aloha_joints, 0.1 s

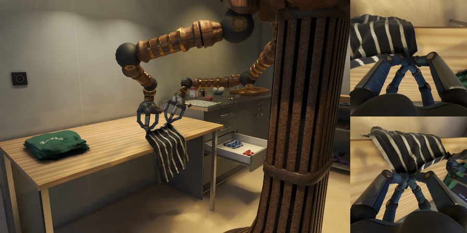R joints 41 56 -89 87 71 -64 -3, 739 -49 918, 13 47 -87, 68 60 42, 1, tips 0 -11 175, 10 2 174, -1 10 174, -10 -3 173. L joints 37 78 -111 91 69 -66 17, 727 161 905, 14 0 -99, -70 71 -9, 5, tips 0 14 174, 9 -1 172, -1 -11 172, -4 2 168. Torso joints 469. Base. Camera -424 1106 1319, 68 -70 -22, -72 -69 0
[0.642, 1.361, -1.934, 1.596, 1.205, -1.153, 0.294, 0.03, 0.000, 0.014, 0.174, 0.009, -0.001, 0.172, -0.001, -0.011, 0.172, -0.004, 0.002, 0.168, 0.719, 0.981, -1.558, 1.525, 1.240, -1.113, -0.045, 0.01, 0.000, -0.011, 0.175, 0.010, 0.002, 0.174, -0.001, 0.010, 0.174, -0.010, -0.003, 0.173, 0.469, 0.000, 0.000, 0.000]

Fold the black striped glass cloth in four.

[0.605, 1.343, -1.923, 1.497, 1.246, -1.144, 0.224, 0.00, 0.000, -0.007, 0.159, -0.019, 0.000, 0.149, 0.000, 0.018, 0.150, 0.017, 0.000, 0.151, 0.663, 0.982, -1.523, 1.412, 1.286, -1.106, -0.113, 0.00, 0.000, 0.011, 0.158, -0.021, 0.000, 0.148, 0.000, -0.024, 0.146, 0.022, 0.000, 0.147, 0.470, 0.000, 0.000, 0.000]
